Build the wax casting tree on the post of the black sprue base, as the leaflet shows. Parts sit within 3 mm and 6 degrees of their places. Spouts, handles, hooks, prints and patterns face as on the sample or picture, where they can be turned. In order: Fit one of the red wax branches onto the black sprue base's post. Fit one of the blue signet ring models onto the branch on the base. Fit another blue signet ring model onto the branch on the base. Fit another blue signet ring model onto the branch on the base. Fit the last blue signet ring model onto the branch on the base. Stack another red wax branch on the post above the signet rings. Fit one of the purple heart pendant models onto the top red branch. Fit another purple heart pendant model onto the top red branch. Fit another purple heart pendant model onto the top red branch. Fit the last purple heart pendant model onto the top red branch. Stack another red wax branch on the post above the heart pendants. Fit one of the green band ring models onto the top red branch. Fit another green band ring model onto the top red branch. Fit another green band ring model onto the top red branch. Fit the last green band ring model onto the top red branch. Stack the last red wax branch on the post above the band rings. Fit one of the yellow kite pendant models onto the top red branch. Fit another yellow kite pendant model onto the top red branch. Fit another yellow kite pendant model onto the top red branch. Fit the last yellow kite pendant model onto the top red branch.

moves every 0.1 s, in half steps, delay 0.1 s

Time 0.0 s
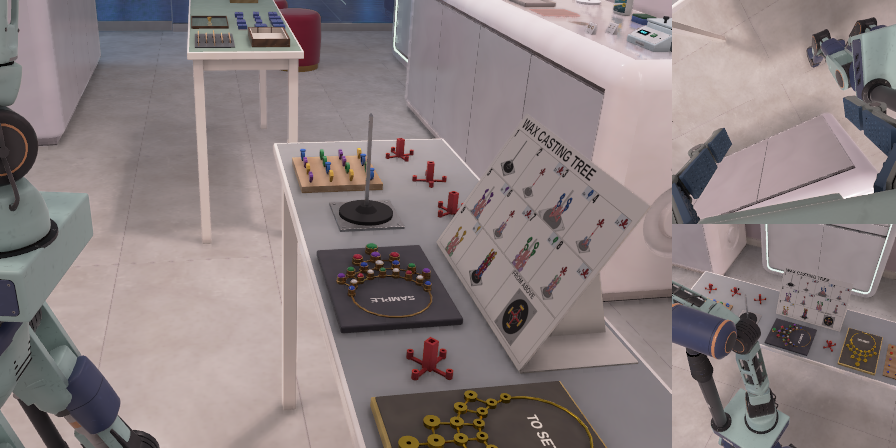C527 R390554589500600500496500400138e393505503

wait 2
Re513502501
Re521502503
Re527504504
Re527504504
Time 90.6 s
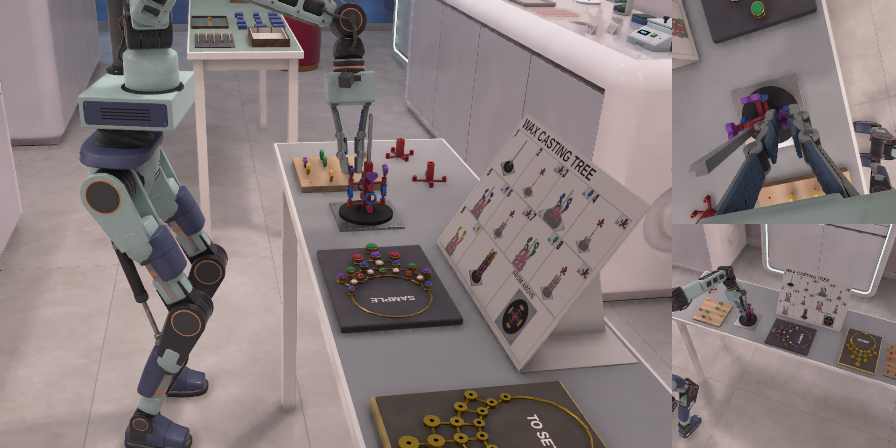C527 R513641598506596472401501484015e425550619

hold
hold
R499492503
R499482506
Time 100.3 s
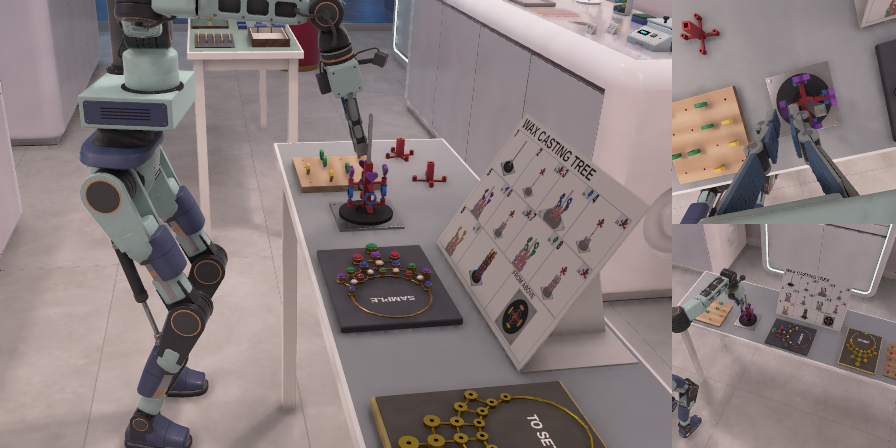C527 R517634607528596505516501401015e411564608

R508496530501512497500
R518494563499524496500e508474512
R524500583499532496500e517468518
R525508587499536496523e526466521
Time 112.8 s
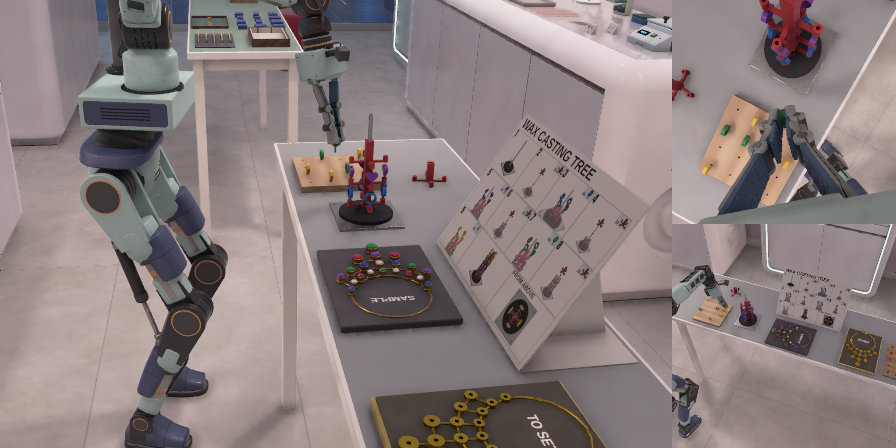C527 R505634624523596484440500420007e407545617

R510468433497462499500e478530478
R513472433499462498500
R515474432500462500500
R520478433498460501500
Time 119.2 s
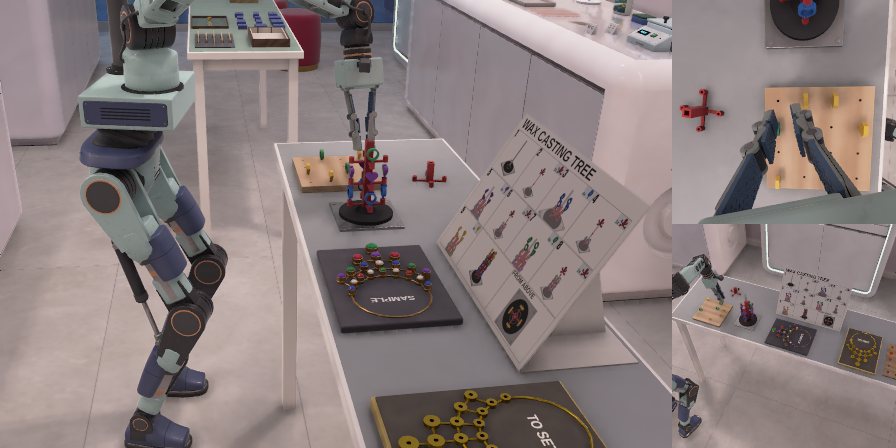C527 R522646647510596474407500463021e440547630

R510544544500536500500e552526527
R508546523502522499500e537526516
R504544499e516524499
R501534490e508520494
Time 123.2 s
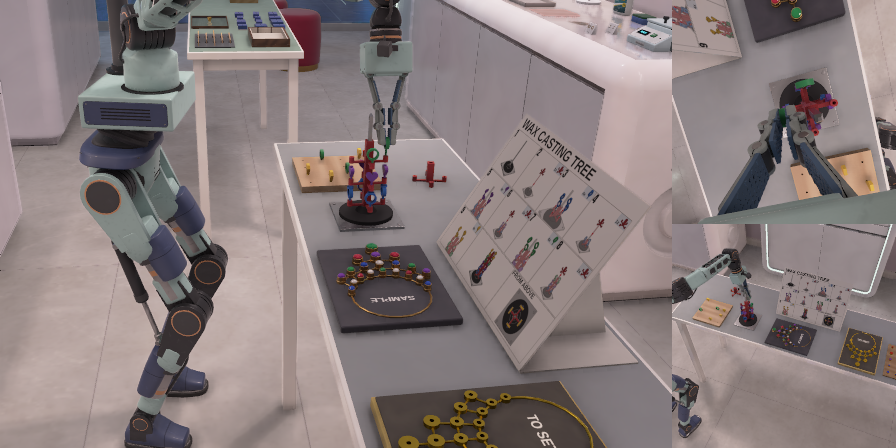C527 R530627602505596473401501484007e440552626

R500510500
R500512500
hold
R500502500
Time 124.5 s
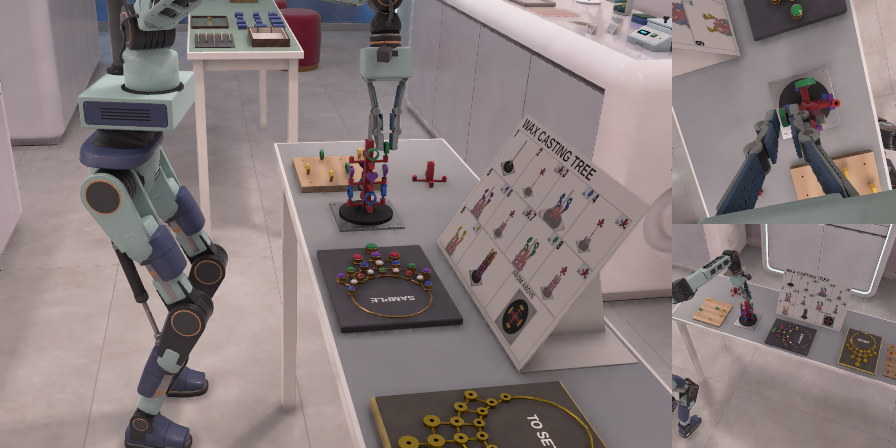C527 R530629602505596473401501484015e440553626

R501492502
R499482506
R499468510
R497464517
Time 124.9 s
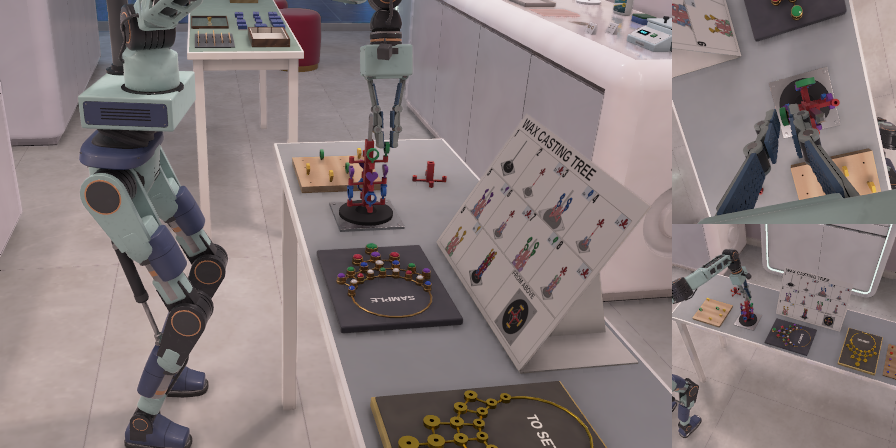C527 R531628602505596473401501484015e440552627

R490484543e491482504
R482512570e488484501
R477536581e489486502
R475546582500500500505e493486504
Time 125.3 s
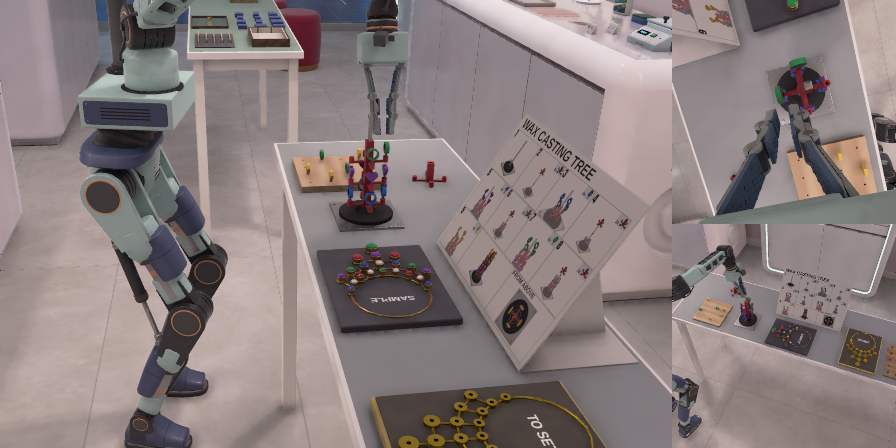C527 R528625611505596473401501484015e438548628

R472550579e496490505
R469552576501500502500e499494503
R467554576e502498503
R467554576e506498506
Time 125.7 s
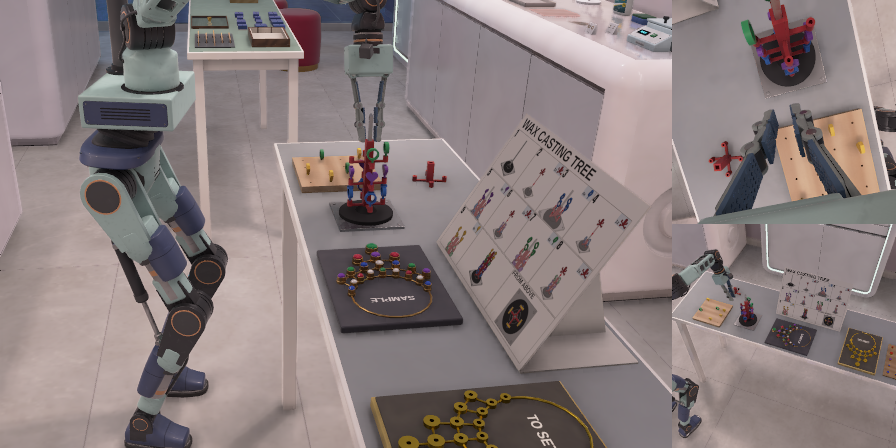C527 R523635629505596472401501484020e437545629

R468552577e511500509
R470548578e518502512
R473548571e522506512
R480548557e523512509
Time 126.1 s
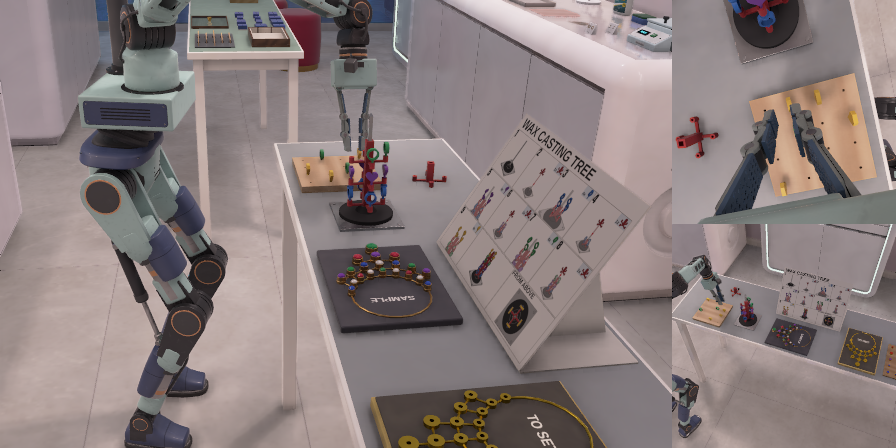C527 R516647645505596472401501484020e439545631

R489548527e520520501
R497544499e516524494
R501536490
R503524493
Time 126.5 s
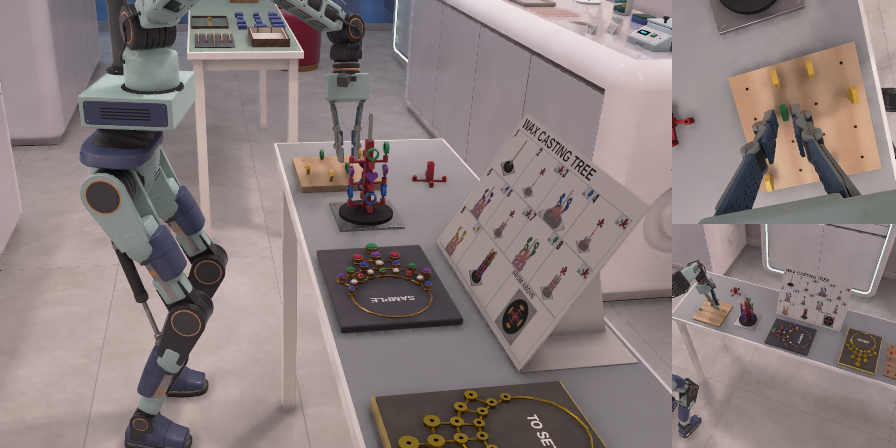C527 R513657652505596473401500484020e443548632

R501510497
hold
hold
R500500500
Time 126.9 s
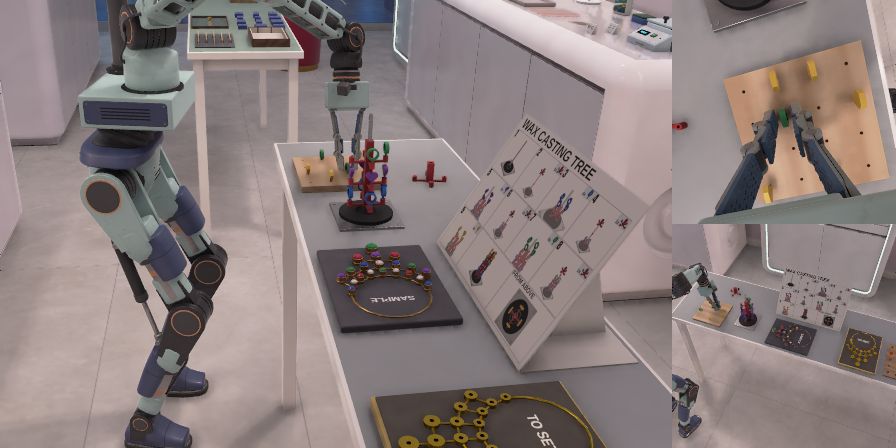C527 R513660651505596473401500484020e444550631

R500500500500500500487
hold
R500500500
hold
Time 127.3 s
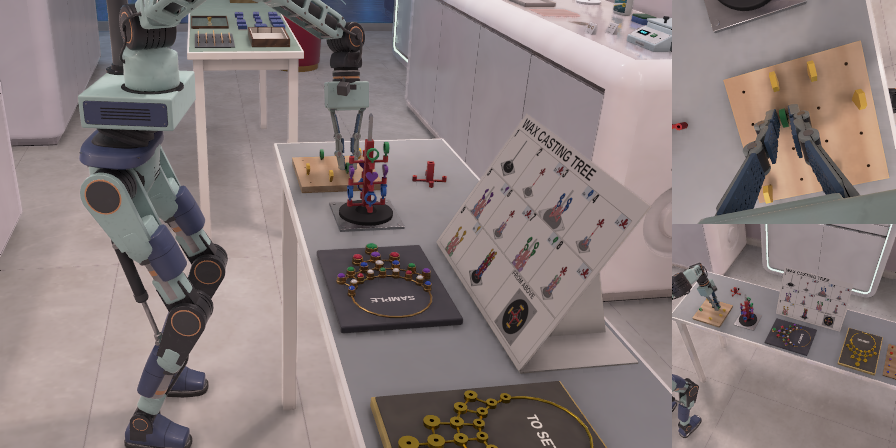C527 R513660651505596473401501484010e444550631

R500496500
R500476500
R499452496e482478502
R497438471e467474494
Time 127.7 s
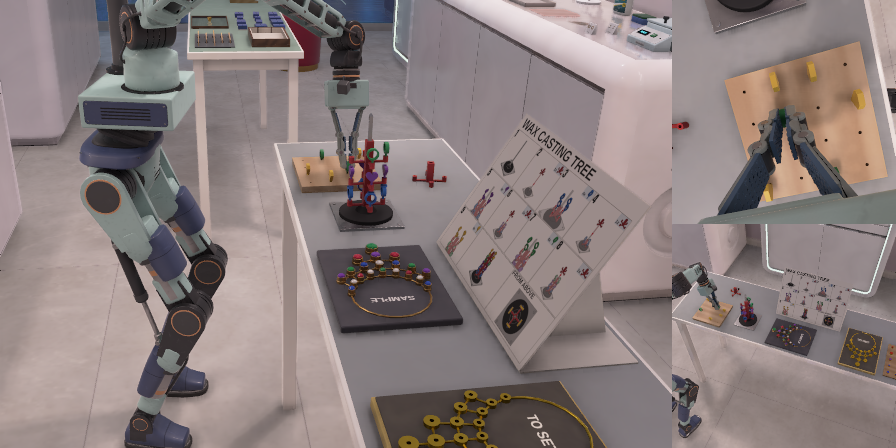C527 R513656651505596473401500484007e442547631

R494440441e454474485
R491444419e449478481
R492448414e451484480
R493448411e454488482
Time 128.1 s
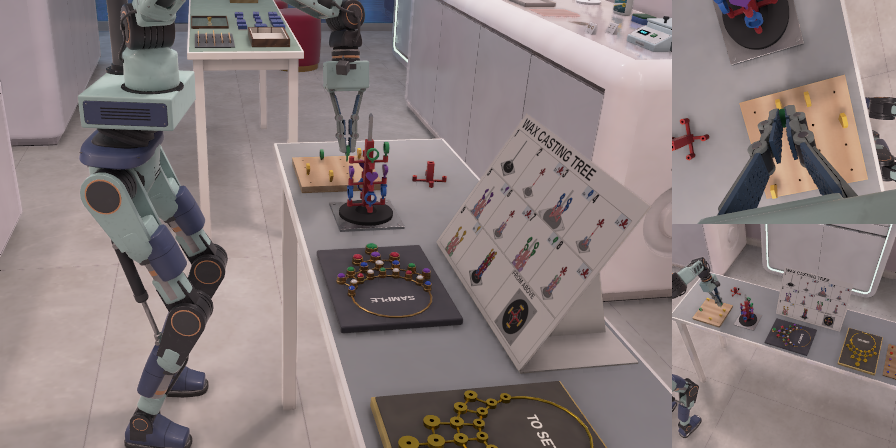C527 R512645640505596473401501484007e434543629

R493446411e458488487
R492444414e462490490
R495444414e469494490
R498452412e479500490
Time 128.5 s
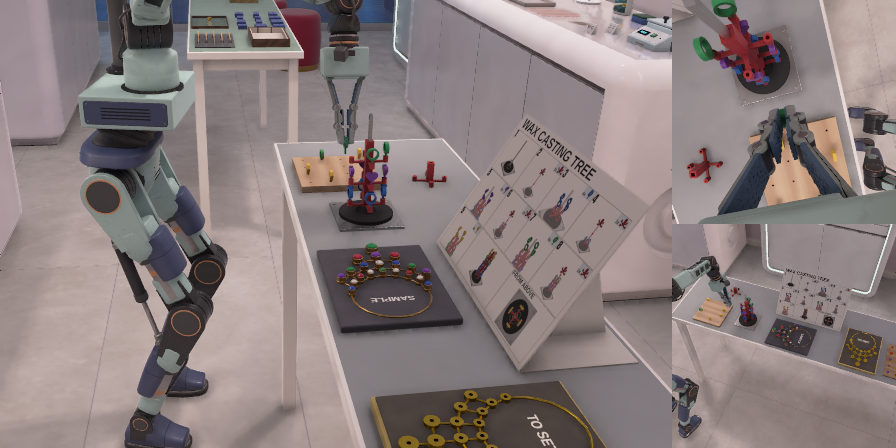C527 R510631619505596473401501484007e422540625

R504462413e491508490
R515482425e508518490
R521498442e519524489
R518506469
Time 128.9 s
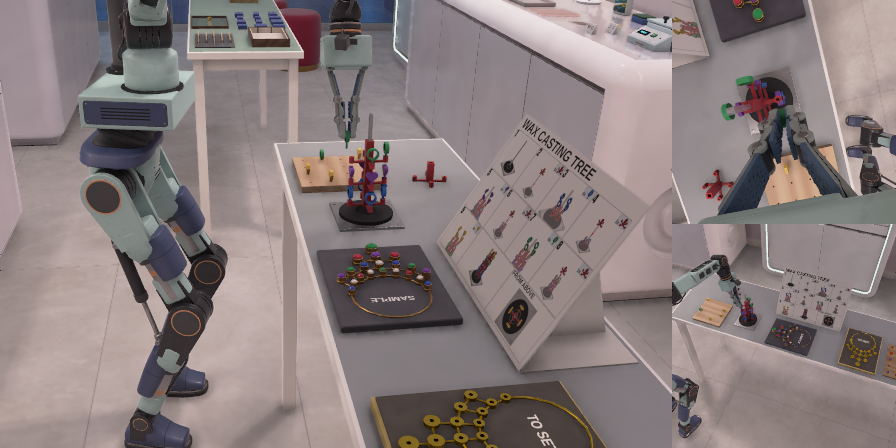C527 R512625601505596474401500484007e423544622

R508506490
R500504500
R500502500
hold
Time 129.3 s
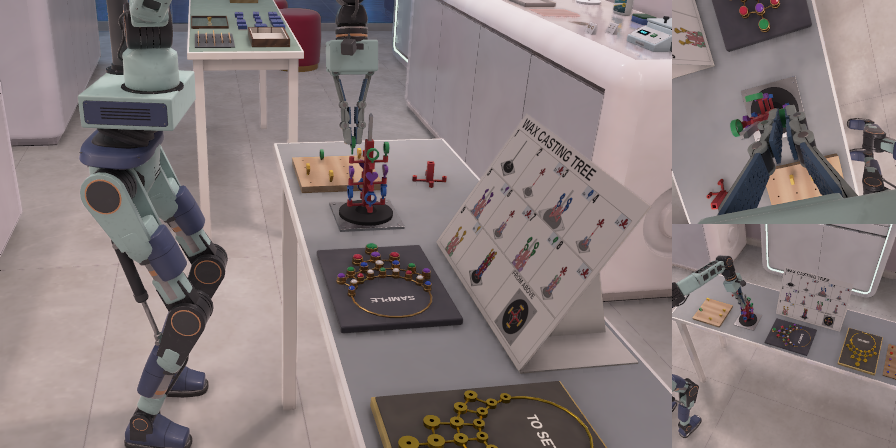C527 R513626599505596473401500484007e424545622

hold
R498502501
R498506501499500498500
R500506500
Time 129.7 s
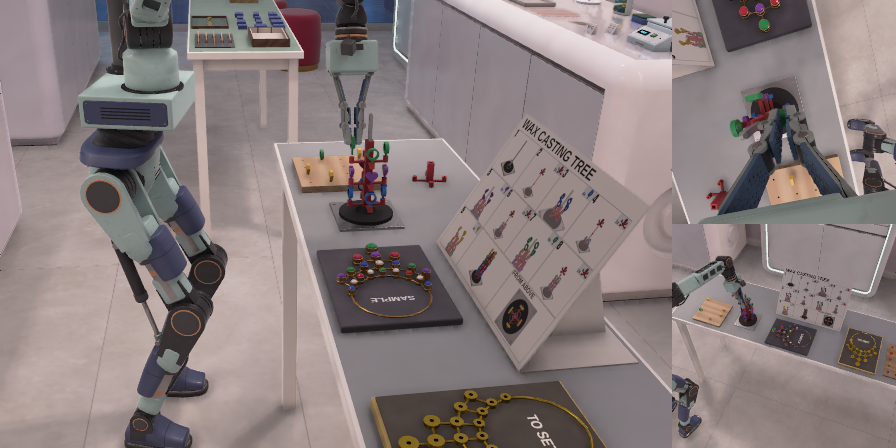C527 R513626599505596473401500484007e423545622

R500506500
R500510500
R500514500
hold
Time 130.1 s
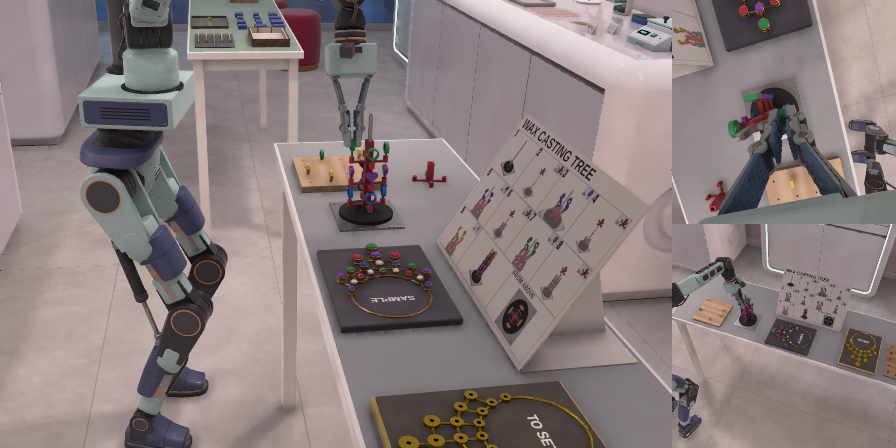C527 R513628599505596472401501484007e423545622

hold
hold
R500500500500500500508
hold
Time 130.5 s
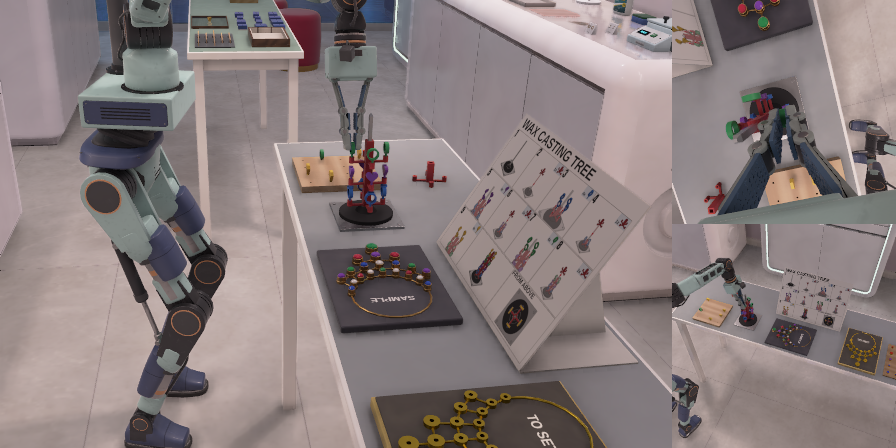C527 R513629599505596472401501484007e423545622

hold
hold
hold
hold
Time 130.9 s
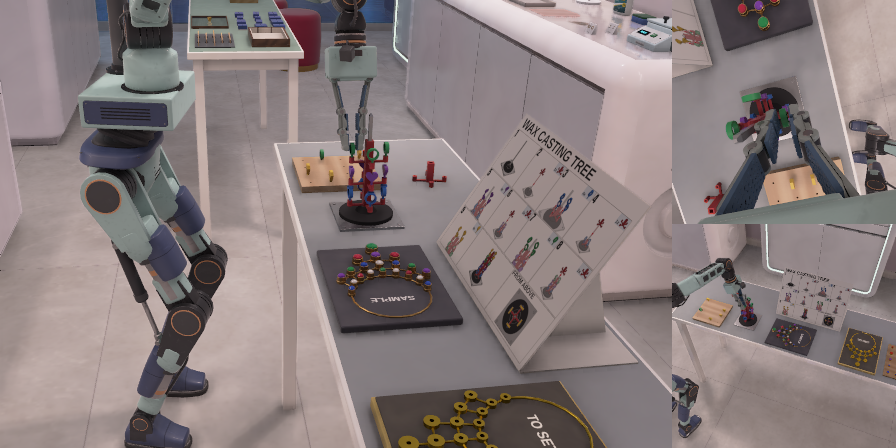C527 R513629599505596472401501484015e423545622

hold
hold
R501492502
R501482504
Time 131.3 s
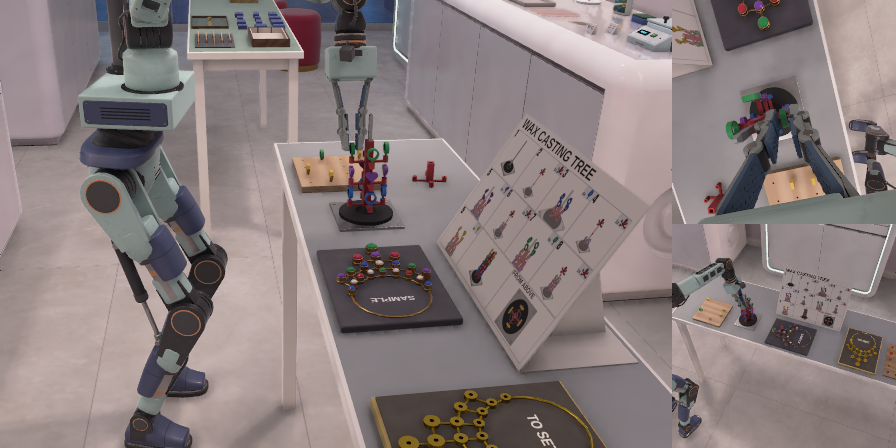C527 R513629599505596472401501484015e423545622

R499468510
R495462518
R489484548e491482511
R482514580e492482510
